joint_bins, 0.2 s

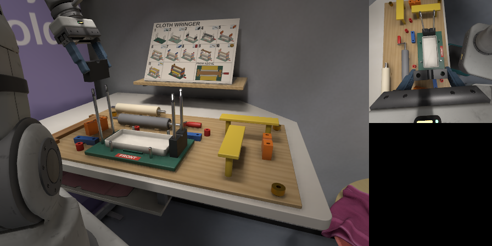R joints -54 7 108 -21 81 -49, 348 261 242, 15 -41 -90, -94 -34 0, 76. Torso joints 380. Camera 41 -282 299, 73 58 -36, 62 -79 -2

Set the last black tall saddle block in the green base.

128 128 129 128 127 128 150 128
